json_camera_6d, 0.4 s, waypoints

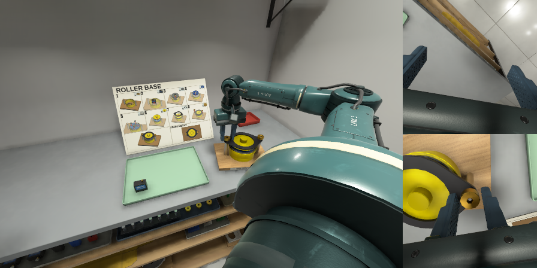R 104 12 651, 0 82 57, -98 11 -16, 31. L -372 74 193, 0 82 57, -67 42 -61, 110. Base. Head -48 35. Camera 495, 0 -82 -57
{"right": {"position": [0.104, 0.012, 0.651], "rotation": [0.195, 0.563, -0.803, -0.981, 0.113, -0.159], "gripper": 0.031}, "left": {"position": [-0.372, 0.074, 0.193], "rotation": [0.742, 0.384, -0.550, -0.671, 0.424, -0.608], "gripper": 0.110}, "base": [0.000, 0.000, 0.000], "head": [-0.835, 0.609]}

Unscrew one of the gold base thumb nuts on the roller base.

{"right": {"position": [0.104, 0.012, 0.650], "rotation": [-0.659, 0.432, -0.616, -0.752, -0.375, 0.542], "gripper": 0.031}, "left": {"position": [-0.372, 0.074, 0.193], "rotation": [0.742, 0.384, -0.550, -0.671, 0.424, -0.608], "gripper": 0.110}, "base": [0.000, 0.000, 0.000], "head": [-0.835, 0.609]}
